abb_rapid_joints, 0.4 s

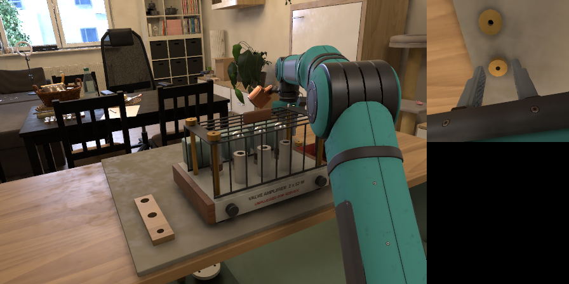R joints 51 37 59 0 84 -34, 660 -735 40, 0 1 -100, 29 96 1, 38. Camera 146 177 399, 65 -67 -35, -73 -68 -6
MoveAbsJ [50.8,37.2,59.3,0.2,83.5,-33.8], vmax, fine, tool0;
g_MoveTo 37.7;

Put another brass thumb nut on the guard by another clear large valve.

MoveAbsJ [50.7,37.2,60.6,-0.2,82.1,-38.4], vmax, fine, tool0;
